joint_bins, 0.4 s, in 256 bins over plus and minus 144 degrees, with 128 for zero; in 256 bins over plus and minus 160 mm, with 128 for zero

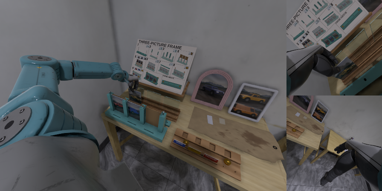R joints 64 90 -47 139 69 -73 53, 396 -334 283, 0 0 -100, 100 0 0, 96, tips 15 -12 123, 21 106 124, 4 106 125. L joints 116 92 -128 95 60 -34 40, 465 582 150, 9 4 -100, -94 -32 -10, 12, tips 15 -33 124, 21 -61 126, 4 -61 125. Torso joints 318. Base. Head 51 39. Camera 119 66 605, 49 60 -63, 77 -64 0

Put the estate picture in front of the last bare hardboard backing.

128 128 128 128 128 128 128 255 128 128 128 128 128 128 128 128 128 127 127 127 127 127 131 130 33 128 128 128 128 128 128 128 128 128 128 128 128 128 128 128
